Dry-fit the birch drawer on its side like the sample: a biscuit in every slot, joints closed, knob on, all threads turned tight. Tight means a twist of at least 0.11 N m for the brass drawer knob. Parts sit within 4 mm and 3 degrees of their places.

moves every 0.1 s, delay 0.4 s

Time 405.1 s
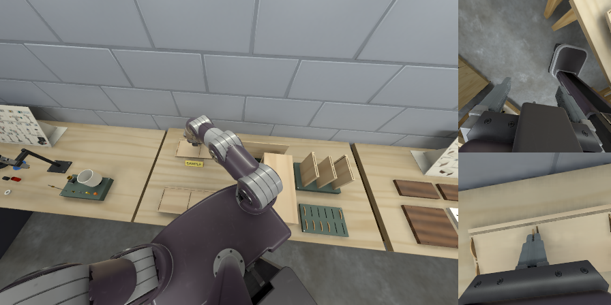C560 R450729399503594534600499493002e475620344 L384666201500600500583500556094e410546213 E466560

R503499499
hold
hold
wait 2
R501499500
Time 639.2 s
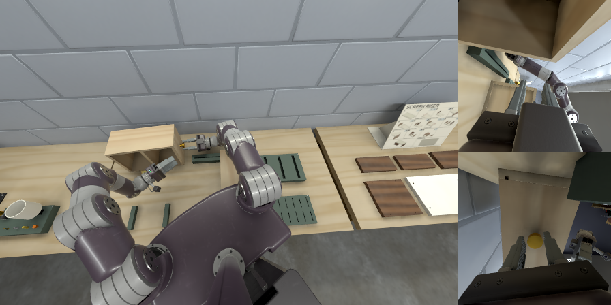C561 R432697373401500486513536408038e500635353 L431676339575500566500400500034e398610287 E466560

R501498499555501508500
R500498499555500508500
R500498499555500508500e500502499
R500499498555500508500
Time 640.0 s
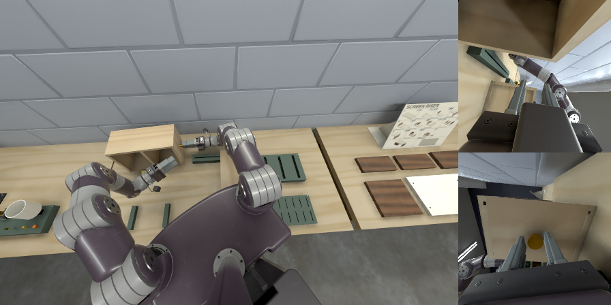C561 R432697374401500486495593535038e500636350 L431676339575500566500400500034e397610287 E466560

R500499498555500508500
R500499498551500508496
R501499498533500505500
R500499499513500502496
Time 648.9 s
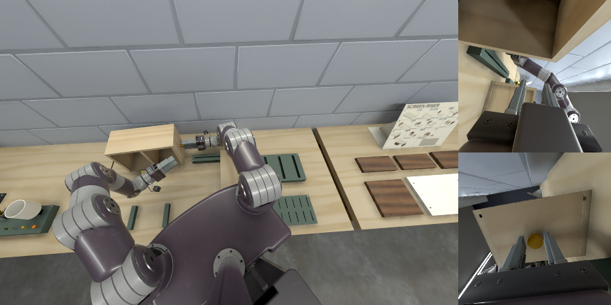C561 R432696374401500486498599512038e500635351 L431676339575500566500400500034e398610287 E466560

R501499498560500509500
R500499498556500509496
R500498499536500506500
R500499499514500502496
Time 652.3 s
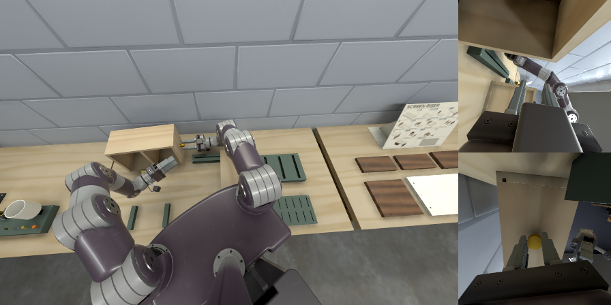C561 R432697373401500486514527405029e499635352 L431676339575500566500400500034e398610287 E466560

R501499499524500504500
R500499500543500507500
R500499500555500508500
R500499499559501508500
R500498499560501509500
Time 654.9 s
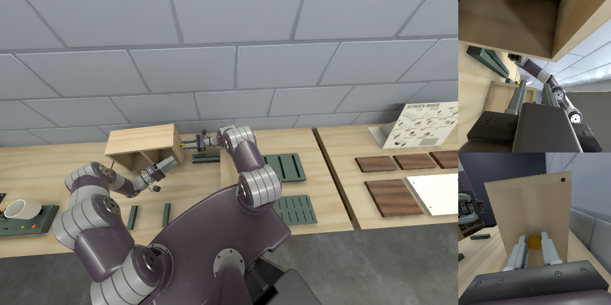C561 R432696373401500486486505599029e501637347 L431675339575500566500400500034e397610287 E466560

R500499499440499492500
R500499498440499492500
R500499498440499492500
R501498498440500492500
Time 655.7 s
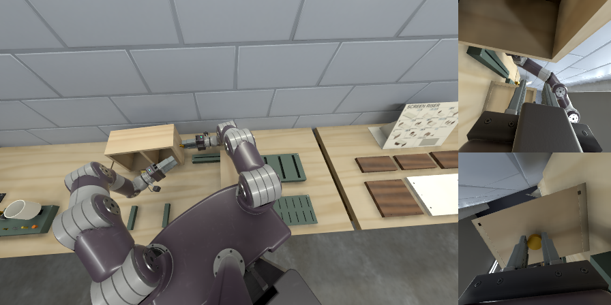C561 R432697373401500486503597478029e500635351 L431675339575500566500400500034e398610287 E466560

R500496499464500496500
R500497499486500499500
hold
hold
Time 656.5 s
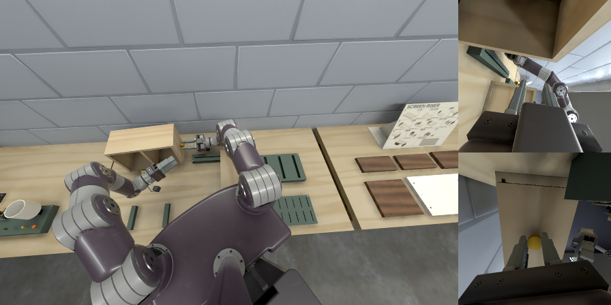C561 R432697373401500486514525404029e499634352 L431675339575500566500400500034e398610287 E466560

R500499500555501508500
R500499499559501509500
R500498499560500509500
R500498499560500509500
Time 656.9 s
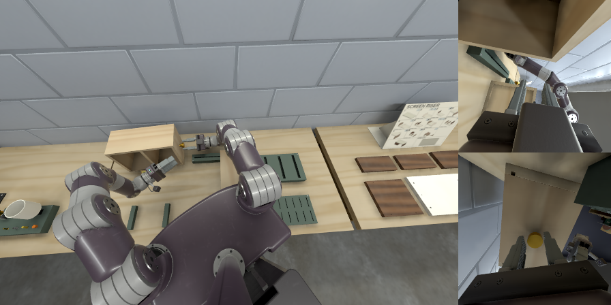C561 R432696373401499485512548413038e499634353 L431675339575500566500400500034e397610287 E466560

R501498499559500509500e501500499
R501498499559501509500
R500498498560501509500
R500498498560500509500
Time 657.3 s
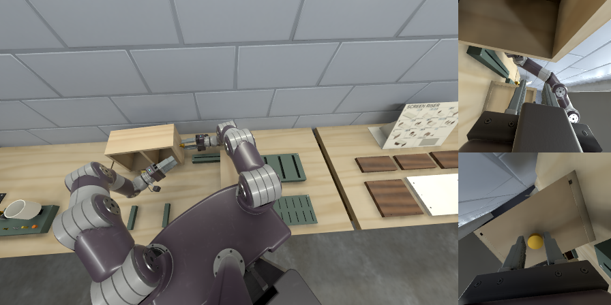C561 R432696374401499485503598479038e500635351 L431675339575500566500400500034e398610287 E466560

R500498498560500508500
R501499498559500509496
R501498498560500509500
R501499498556500508496
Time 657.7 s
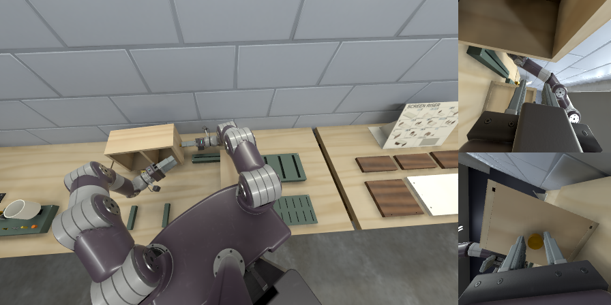C561 R432695373401499486491580560038e500635350 L431675339575500566500400500034e398609287 E466560

R500499499536500505496
R500499499514500503496
R500499499502500501496
hold
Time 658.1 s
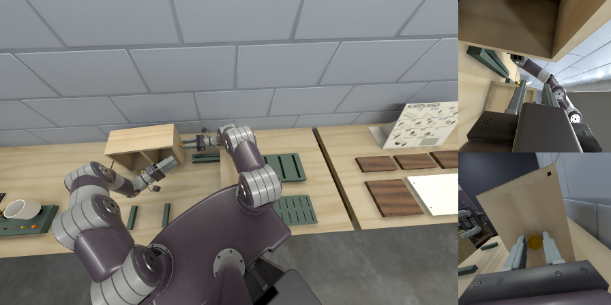C561 R432695373401500486486506599032e501636348 L431675339575500566500400500034e398609287 E466560

R500498499499500500496
hold
R500498499496500499500
R500499500476500496500
R500499500455500493500
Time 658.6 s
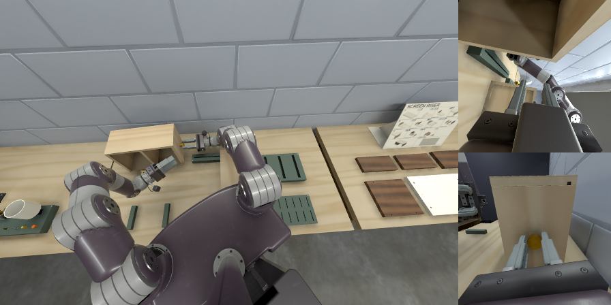C561 R432695373401499486486484598029e501637347 L431675339575500566500400500034e397609287 E466560

R500499500443500492500
R500499500441500492500
R500499499440500492500
R500499499440499491500
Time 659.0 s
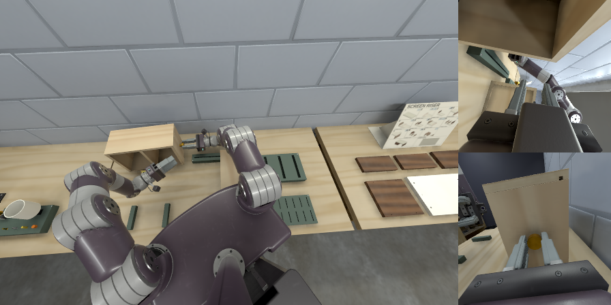C561 R432695373401500486486507599029e501636348 L431675339575500566500400500034e397609287 E466560

R500499499440499491500
R500499498441500492500
R500498498440500492500
R500498498440500492500
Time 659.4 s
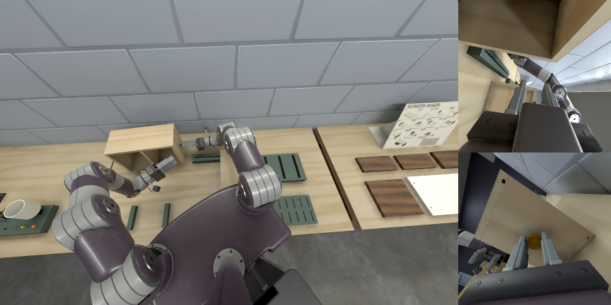C561 R432696374401500486493587549029e500635350 L431675339575500566500400500034e398609287 E466560

R500498498440499492500
R500498498440500492500
R500497498441500492500
R500497498445500493500
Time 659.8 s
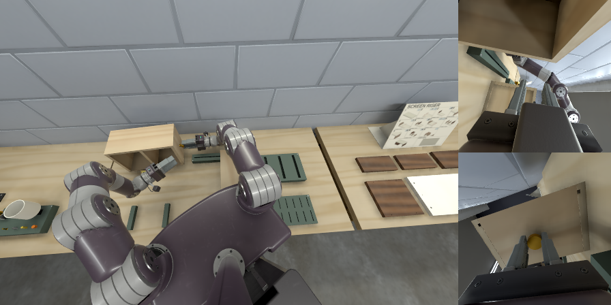C561 R432696373401500486505594466029e500634351 L431675339575500566500400500034e398609287 E466560

R500497499465500496500
R500497499486500499500
hold
hold
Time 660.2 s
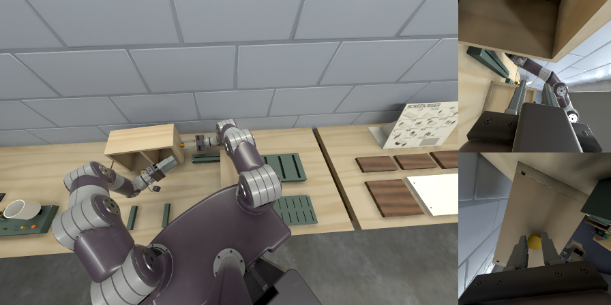C561 R432696373401501486513545412029e499633352 L431675339575500566500400500034e398609287 E466560

R500497499502500501510
R500497499506500502509
R501499498522500504500
R501500499540500506500
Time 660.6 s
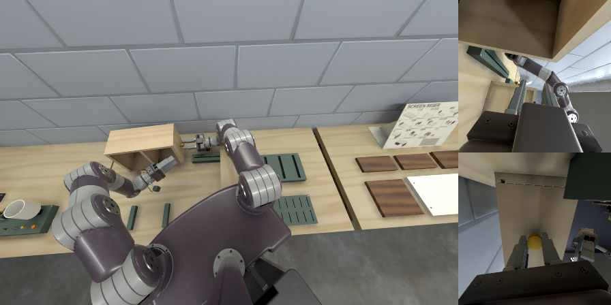C561 R432696373401500486514524404029e499633353 L431675339575500566500400500034e398609287 E466560

R500499500551501508500
R500499499554501508500
R501499499555500508500
R501498499555500508500
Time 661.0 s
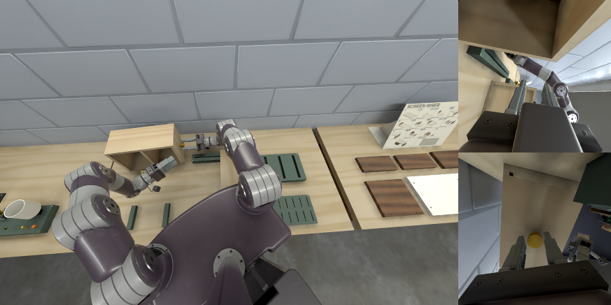C561 R432696374401500485512553416038e499634353 L431675339575500566500400500034e398609287 E466560

R500498499555500508500
R500498499555500508500
R500498499555500508500
R501498499555501508500e500501499
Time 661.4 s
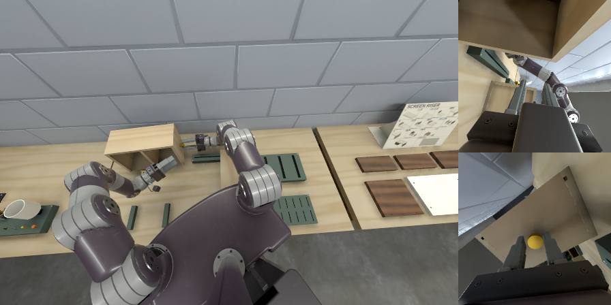C561 R432696374401499486504595469038e500634352 L431675339575500566500400500034e398609287 E466560

R501499498555501509500
R501498498555500509500
R500498498555500508500
R500498498555500508496
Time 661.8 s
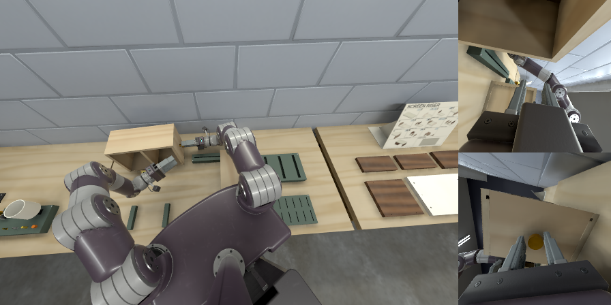C561 R432695374401500486492583555038e500635350 L431675339575500566500400500034e398609287 E466560

R500499498552500508500
R501499498549500507496
R501499498535500505500
R500498499516500502496
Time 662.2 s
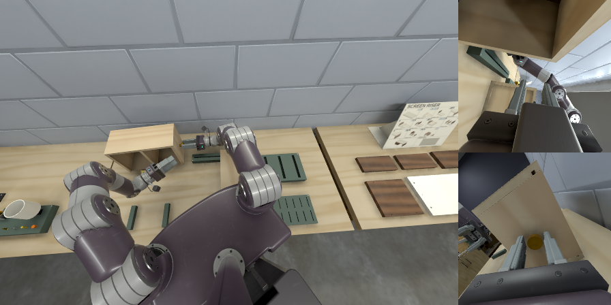C561 R432695373401499486486518597034e501636348 L431675339575500566500400500034e398609287 E466560

hold
hold
R500499500477500497500
R500499500455500494500
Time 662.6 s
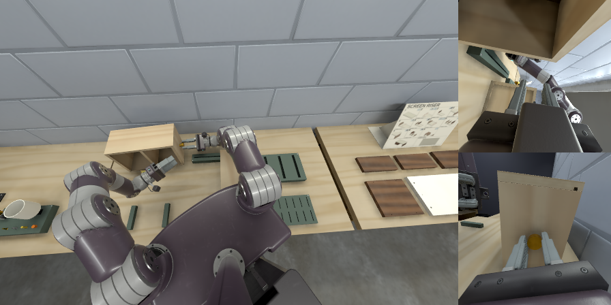C561 R432695373401499486486469594029e501636347 L431675339575500566500400500034e398609287 E466560

R500499500446500492500
R500499500445500492500
R500499499445500492500
R500499499445500492500
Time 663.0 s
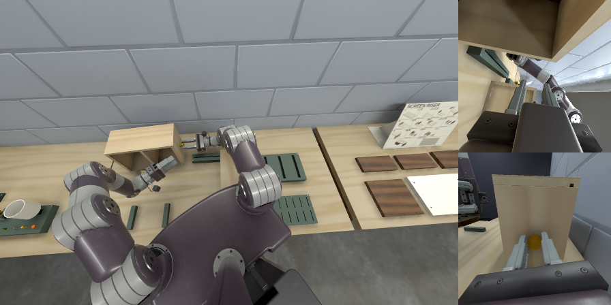C561 R432695373401499486486489598029e501636347 L431675339575500566500400500034e397609287 E466560

R500499499445499492500
R500499498445499492500
R500499498445499492500
R500499498445500493500
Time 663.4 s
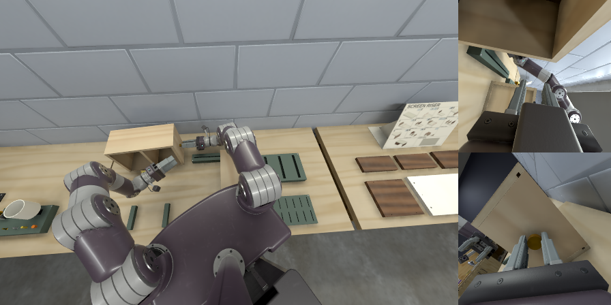C561 R432695374401500486489564576029e500635349 L431675339575500566500400500034e398609287 E466560

R500498498444500493500
R500498498445500493500
R500498498445499493500
R500497498445499493500
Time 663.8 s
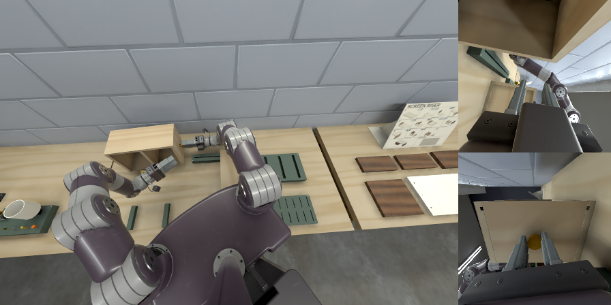C561 R432696373401500486499600507029e500634351 L431675339575500566500400500034e398609287 E466560

R500497498445500493500
R500497498449500493500
R500497499467500496500
R500497499487500499500
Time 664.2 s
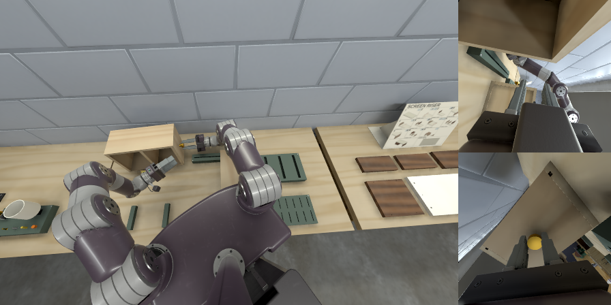C561 R432696373401500486510574434029e499634352 L431675339575500566500400500034e398609287 E466560

hold
hold
R500497499502500501510
R500497499506500502509
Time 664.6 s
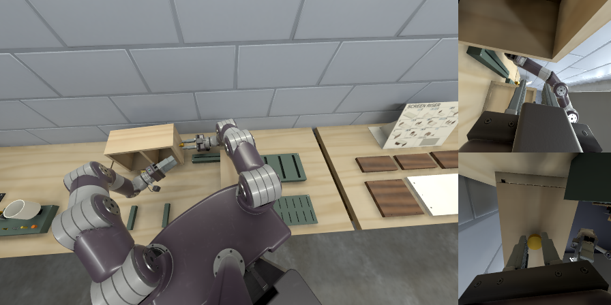C561 R432696373401500486514524404029e499633353 L431675339575500566500400500034e398609287 E466560

R500498499523500504500
R501500499540500506500
R501499499551500507500
R500499499554501508500
R500499499554501508500
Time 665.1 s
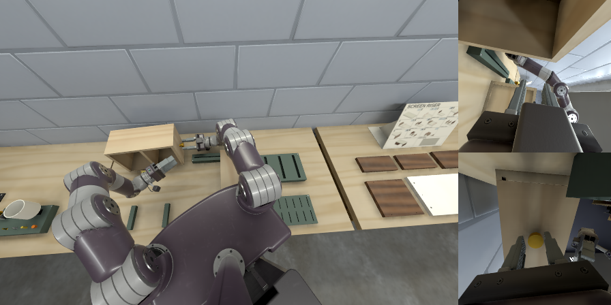C561 R431696373401499486514527405038e499633353 L431675339575500566500400500034e398609287 E466560

R500498499555500508500
R501498499555500508500
R501498499555500508500
R501498499555500508500
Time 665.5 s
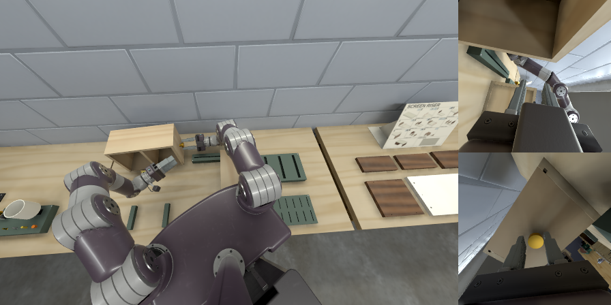C561 R431696373401500486508581442038e499634352 L431675339575500566500400500034e398609287 E466560

R500498499556500508500
R500499498555500509500
R500498498555500509500
R501498498555500508500
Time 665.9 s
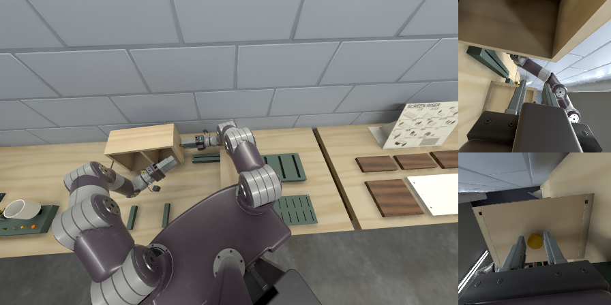C561 R431695374401500486497599517038e500634350 L431675339575500566500400500034e398609287 E466560

R501498498555500508496
R501499498555500508500
R500499498552500508496
R500499499533500505500
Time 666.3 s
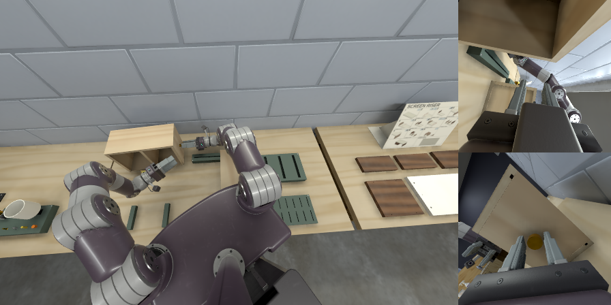C561 R431695373401499486488556582038e501636348 L431675339575500566500400500034e398609287 E466560

R500499499513500502496
hold
hold
R500499500477500497500
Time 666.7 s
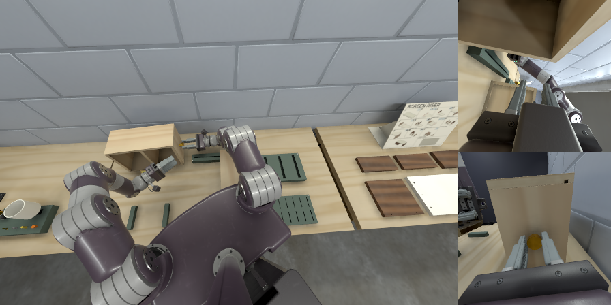C561 R431695373401500485486474596030e502637345 L431675339575500566500400500034e397609287 E466560

R500499500455500494496
R500499500445500492500
R500499500444500491500
R500499499444500491500
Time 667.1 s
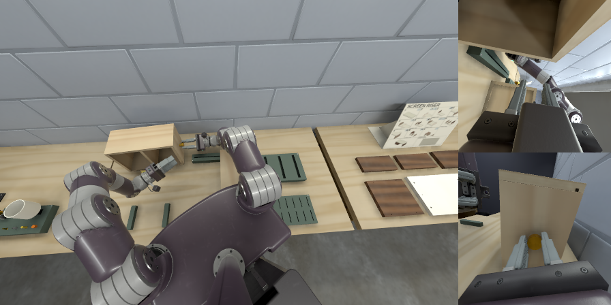C561 R431695373401500485486469594029e502637345 L431675339575500566500400500034e397609287 E466560

R500499499444500492500
R500499499445500492500
R500499498445499492500
R500499498445499493500
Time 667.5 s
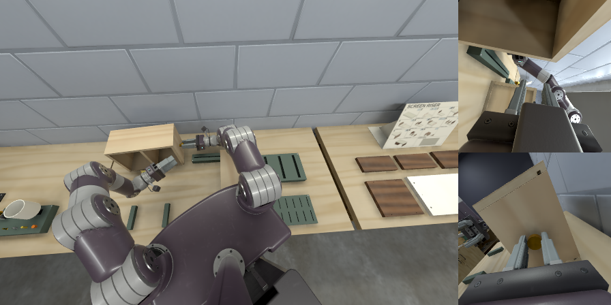C561 R431695373401499486487539591029e501636348 L431675339575500566500400500034e398609287 E466560

R500499498444500493500
R500498498444500492500
R500498498447499493500
R500497498462499495500
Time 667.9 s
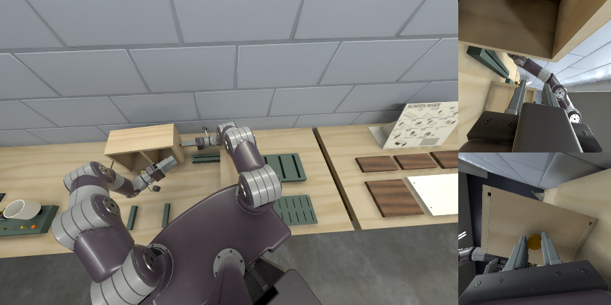C561 R431695374401500486495594534029e500635350 L431675339575500566500400500034e398609287 E466560

R500497499478500497500
R500497499488500499500
R500497499492500500500
R500497499495500500500
